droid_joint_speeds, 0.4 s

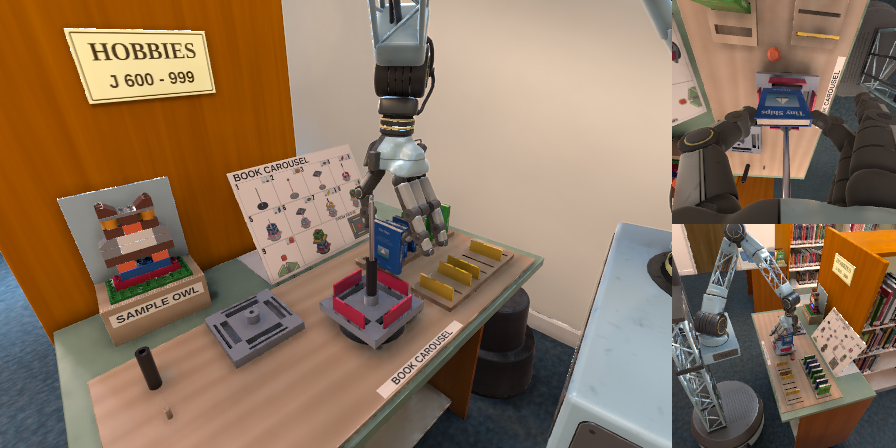R joints -51 40 -74 133 58 53 121, 508 -49 207, 1 8 -100, -100 8 -1, 70, tips 0 -48 176, 30 99 175, 0 45 178, -30 107 171. Torso joints 550. Camera 182 450 499, 62 -66 -43, -74 -67 -5

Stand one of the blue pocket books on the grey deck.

[0.01, 0.01, 0.07, 0.04, 0.08, -0.06, -0.04, 0.64, 0.000, 0.000, 0.000, 0.000, 0.000, 0.000, 0.000, 0.000, 0.000, 0.000, 0.000, 0.000, 0.001]
